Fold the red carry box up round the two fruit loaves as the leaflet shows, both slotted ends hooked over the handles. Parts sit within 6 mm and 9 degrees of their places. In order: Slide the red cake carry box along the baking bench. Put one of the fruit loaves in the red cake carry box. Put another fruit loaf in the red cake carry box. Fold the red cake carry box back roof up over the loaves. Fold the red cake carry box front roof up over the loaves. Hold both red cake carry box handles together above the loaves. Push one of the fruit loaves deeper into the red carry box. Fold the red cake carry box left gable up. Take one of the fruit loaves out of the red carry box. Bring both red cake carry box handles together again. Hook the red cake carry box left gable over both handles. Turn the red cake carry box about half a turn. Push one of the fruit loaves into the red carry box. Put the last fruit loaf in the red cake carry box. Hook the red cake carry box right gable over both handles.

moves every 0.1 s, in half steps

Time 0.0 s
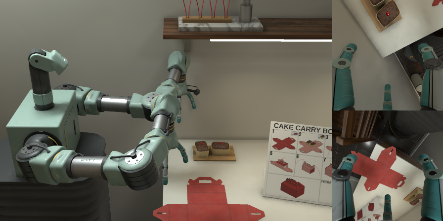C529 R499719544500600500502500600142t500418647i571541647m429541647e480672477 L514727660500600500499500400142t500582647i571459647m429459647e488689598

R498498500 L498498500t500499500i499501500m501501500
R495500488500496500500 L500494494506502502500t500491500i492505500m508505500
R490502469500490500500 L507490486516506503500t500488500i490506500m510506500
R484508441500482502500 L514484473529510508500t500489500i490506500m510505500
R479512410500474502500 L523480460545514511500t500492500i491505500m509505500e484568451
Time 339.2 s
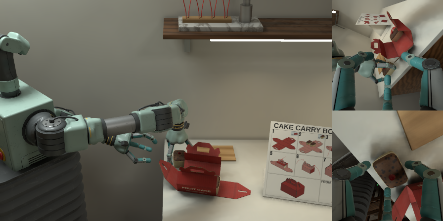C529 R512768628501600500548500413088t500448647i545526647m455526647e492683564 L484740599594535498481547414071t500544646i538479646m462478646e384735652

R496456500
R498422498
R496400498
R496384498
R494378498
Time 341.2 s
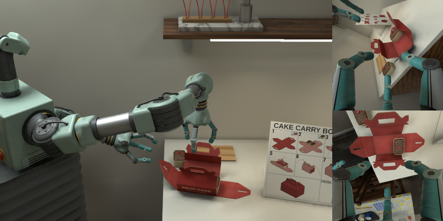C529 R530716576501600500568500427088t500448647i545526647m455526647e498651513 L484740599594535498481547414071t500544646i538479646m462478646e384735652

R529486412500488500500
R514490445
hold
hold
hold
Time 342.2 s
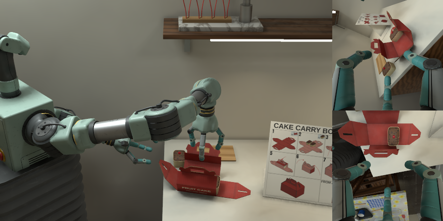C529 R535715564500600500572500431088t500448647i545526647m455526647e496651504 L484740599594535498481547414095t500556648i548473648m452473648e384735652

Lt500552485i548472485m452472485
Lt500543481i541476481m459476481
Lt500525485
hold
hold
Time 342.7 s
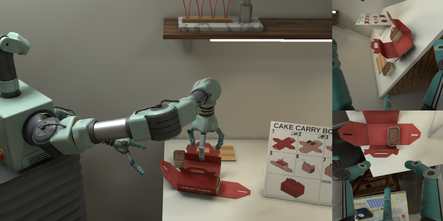C529 R534715564500600500572500431088t500448647i545526647m455526647e496651504 L484740599594535498481547414142t500606631i595445629m405445629e383735652

Lt500505495
Lt500501497i500500499
Rt500501500m501500500
Rt500509500i492496500m508496500 L506496498500502498500t500501499
Rt500512500i490494500m510494500 L522494498500506496500
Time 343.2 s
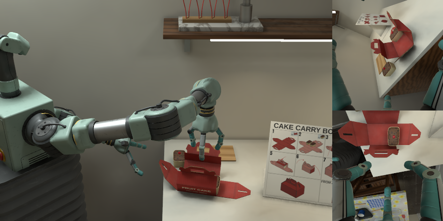C529 R534715564500600500572500431080t500453647i542524647m458524647e496651504 L484740599594534498481547414142t500608627i595445629m405445629e384735652

Rt500512500i490494500m510494500 L544492495501510492500
Rt500512500i489494500m511494500 L569490493501514490500
Rt500505499i494497499m506497499 L583488490499518488500e546456500
Rt500516495i481489493m519489493 L589488491499520488500e550452496
Rt500503499i496498499m503498499 L587490491499518488500e551454490
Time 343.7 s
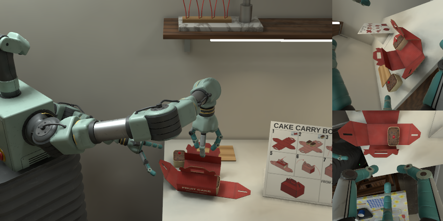C529 R535715564500600500572500431040t500471644i524514644m476514644e496651504 L500738597595528487475548416142t500609627i594445629m405445629e390729652

Rt500511497i487492496m513492496 L583492490499516490500
Rt500494502i506503503m494503503 L579496488499512492500
Rt500495502 L575498488498510494500
L573500486
L571500485500506496500
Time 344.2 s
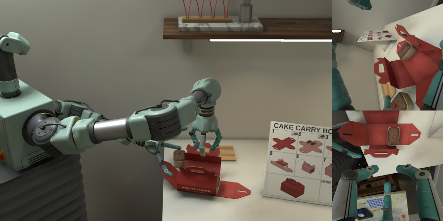C529 R535715564500600500572500431048t500468646i528516646m473516646e496651504 L517738594595523480471549418142t500609627i594445629m405445629e400723646

L563500487500506496500
L551500490
L533500494
L516498497
hold
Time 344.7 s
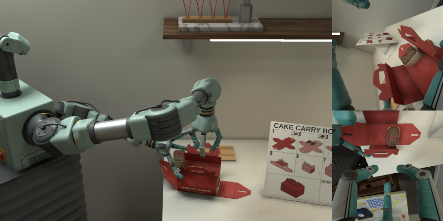C529 R535715564500600500572500431049t500467647i528516646m472516646e496651504 L526739593595521478470549418142t500609627i594445629m405445629e407720638

hold
hold
Lt500499501i499501501
L494498496t500490508i491505506m509505506
L490500495t500488510i489507508m512507508
L488502493500500502500t500489509i489506508m510506507
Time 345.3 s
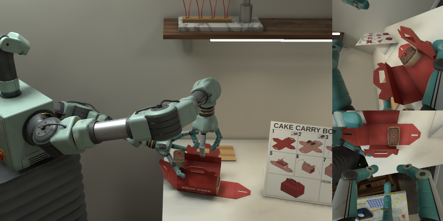C529 R535715564500600500572500431049t500467647i528516646m472516646e496651504 L526739592595521478470549418142t500600635i586450636m413450635e407720638

L486502497t500488509i490506508m510506507
L488500499t500488508i489506508m511506508
L488500501500500502500t500488508i490506508m510506508
L488500501t500491505i496502503m509505507
L488500501500500502500t500498501i496503503m503502503
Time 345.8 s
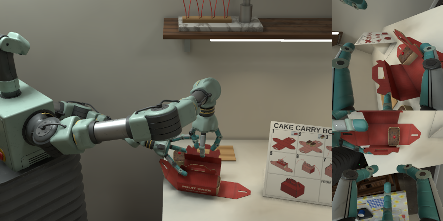C529 R535715564500600500572500431049t500467647i528516646m472516646e496651504 L524740592595523478469549418142t500584646i574457645m426457645e406720639

L488500501502500502500t500499501i497502502m504503503e505486508
L490500501t500499500e503484510
L490498501502502502500t500499500e505486508
L490498501500500504500t500490503i484509505m517509505
L490498501t500480505i471517507m529516507
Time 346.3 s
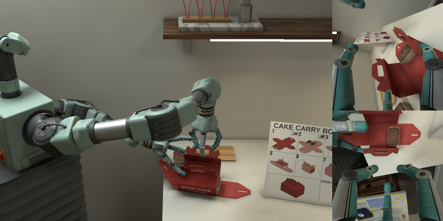C529 R535715564500600500572500431049t500467647i528516646m472516646e496651504 L522741592594525478468548419135t500579647i564463649m435463649e406719641

L490498501500500502500t500483504i476514505m524513505
Lt500493502i489506500m511506500
Lt500503500i503498498m498499498
Lt500505499i508495497m493496497
Lt500508498i516491498m485492498
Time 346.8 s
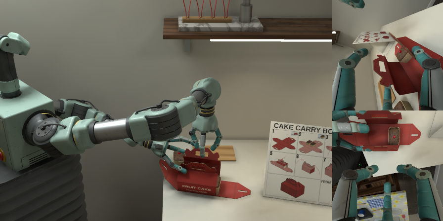C529 R535715564500600500572500431049t500467647i528516646m472516646e496651504 L522741592594526478467548419111t500571650i552470651m448470650e406719642

Lt500508498i514492498m486492498
Lt500507498i512493498m488493498
Lt500505499
Li504498499m496498499
Lt500503499i504498499m497498499
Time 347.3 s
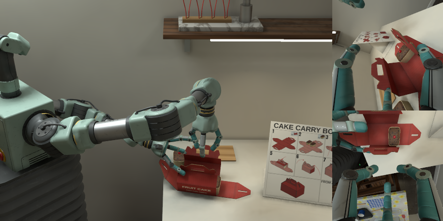C529 R535715564500600500572500431049t500467647i528516646m472516646e496651504 L522741593594526478467548419139t500580648i566462649m433462648e405719642

Lt500503499i504498499m496498499
Lt500502499i504498498
hold
Lm499499499
hold
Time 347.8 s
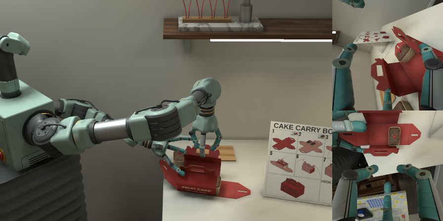C529 R535715564500600500572500431049t500467647i528516646m472516646e496651504 L522741593594526478467548419142t500582647i571459647m429459647e405719642

hold
hold
L496498500t500495500i496502500m504502500
L494498500500500502500t500488500i489506500m511506500
L494500500t500488500i489506500m511506500
L494500502502500502500t500490500i490505500m510506500
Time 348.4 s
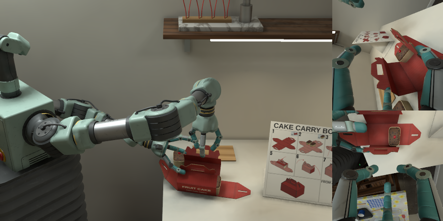C529 R535715564500600500572500431049t500467647i528516646m472516646e496651504 L521741592594526478467548419127t500572647i562465647m438464647e406719642

L494502502t500493500i490505500m510506500
L494500502502500502500t500495500i490506500m510506500
L494500500t500495500i490506500m510506500
L494500500500500502500t500494500i490506500m510506500
L494500500500500502500t500492500i490506500m510506500
